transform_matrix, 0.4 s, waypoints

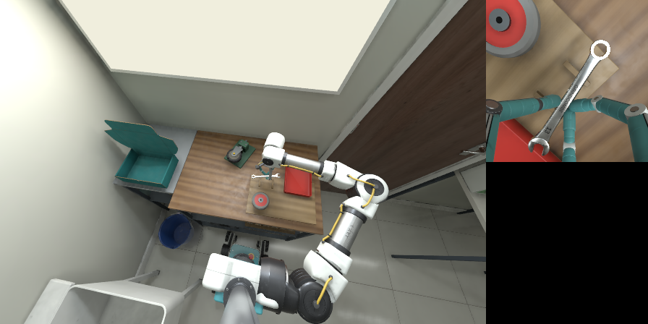R 520 -33 102, -6 -1 -100, 95 30 -6, 9, tips 0 -15 199, 6 7 197, -5 7 198. Camera 108 10 968, 47 11 -87, 23 -97 0
matrix: -0.300 0.952 -0.061 0.520 0.954 0.299 -0.015 -0.033 0.004 -0.062 -0.998 0.102; gripper: 0.009; thumb: 0.000 -0.015 0.199; index: 0.006 0.007 0.197; middle: -0.005 0.007 0.198

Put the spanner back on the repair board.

matrix: -0.061 0.996 -0.062 0.514 0.998 0.061 -0.006 -0.045 -0.002 -0.062 -0.998 0.048; gripper: 0.000; thumb: 0.000 -0.006 0.196; index: 0.001 0.001 0.195; middle: -0.001 0.000 0.195
